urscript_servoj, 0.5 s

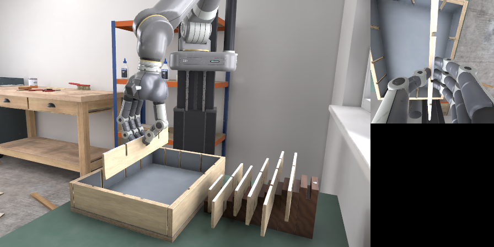R joints -22 60 -40 94 29 50 56, 632 -92 154, -3 -11 -99, -23 -97 11, 0, tips 0 -13 175, 30 10 178, 0 10 178, -30 10 177. Torso joints 914. Camera 1328 100 332, -98 -11 -19, -11 99 3
servoj([-0.3909, 1.0473, -0.6928, 1.6432, 0.5113, 0.8696, 0.9719])
rq_move(255)
set_thumb([0.000, -0.013, 0.175])
set_index([0.030, 0.010, 0.178])
set_middle([0.000, 0.010, 0.178])
set_ring([-0.030, 0.010, 0.177])
set_torso([0.914])

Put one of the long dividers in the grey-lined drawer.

servoj([-0.3638, 1.0628, -0.6980, 1.6462, 0.5348, 0.8671, 0.9955])
set_thumb([0.000, 0.014, 0.161])
set_index([0.030, -0.003, 0.171])
set_middle([0.000, -0.003, 0.171])
set_ring([-0.030, -0.003, 0.171])
